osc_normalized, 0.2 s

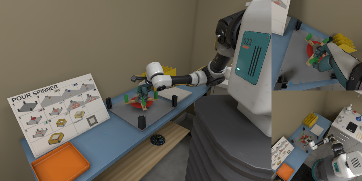R 305 -455 131, 1 1 -100, 39 -92 -1, 17, tips 14 31 124, 23 62 125, 6 63 125, -10 43 56, -22 42 51. Base. Camera 314 346 573, 4 -90 -44, -100 -2 -5

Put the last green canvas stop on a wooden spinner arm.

[0.003, -0.012, -0.027, -0.004, -0.001, -0.001, 0.97, 0.000, 0.000, 0.000, 0.000, 0.000, 0.000, 0.000, 0.000, 0.000, 0.000, 0.000, 0.000, 0.000, 0.000, 0.000, 0.000, 0.000, 0.000]
